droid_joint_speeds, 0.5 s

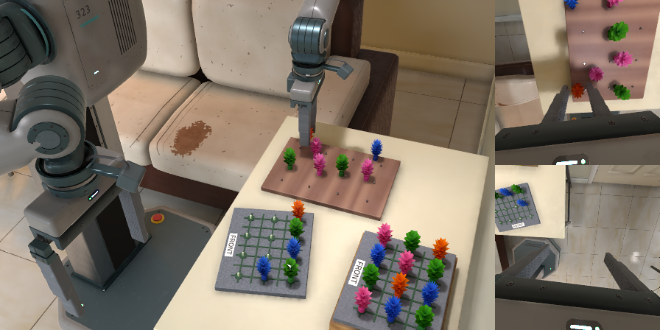R joints 104 74 -85 112 -79 105 -140, 489 -457 272, 0 0 -100, 0 -100 0, 128. L joints 91 41 -107 121 -98 75 -90, 500 183 44, -1 0 -100, 17 -98 0, 42. Torso joints 683. Base. Camera 923 -758 867, -40 63 -66, 87 48 -7

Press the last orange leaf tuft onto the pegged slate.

[0.00, 0.00, 0.00, 0.00, 0.00, 0.00, 0.00, 0.00, 0.00, 0.00, 0.00, 0.00, 0.00, 0.00, 0.00, 1.00, 0.000, 0.000, 0.000, 0.000]
